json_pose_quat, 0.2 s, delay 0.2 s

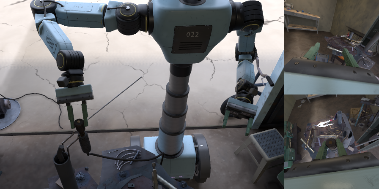R 415 -404 331, 75 12 -65, 14 -99 -1, 30. L 359 161 194, 89 -45 -11, -45 -89 1, 75. Camera 909 -221 989, -68 3 -73, 4 100 0
{"right": {"position": [0.415, -0.404, 0.331], "rotation": [0.036, -0.905, -0.063, -0.419], "gripper": 0.030}, "left": {"position": [0.359, 0.161, 0.194], "rotation": [0.158, 0.726, -0.168, 0.648], "gripper": 0.075}}

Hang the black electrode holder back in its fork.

{"right": {"position": [0.440, -0.428, 0.330], "rotation": [0.036, -0.903, -0.073, -0.422], "gripper": 0.000}}
